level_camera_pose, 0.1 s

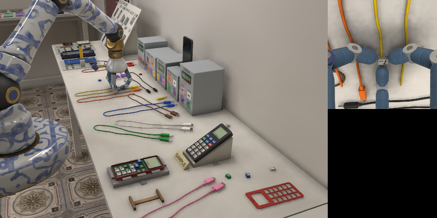R -197 564 1306, 0 100 0, 17 0 99, 18, tips 0 -17 132, 15 9 132, -15 8 132. Base. Camera 567, 0 45 89, 100 0 0
R451641576500600500517500599018t500500500i500500500m500500500 B500500500

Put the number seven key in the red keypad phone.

R451641577500600500517500599013t500504500i497498500m503498500
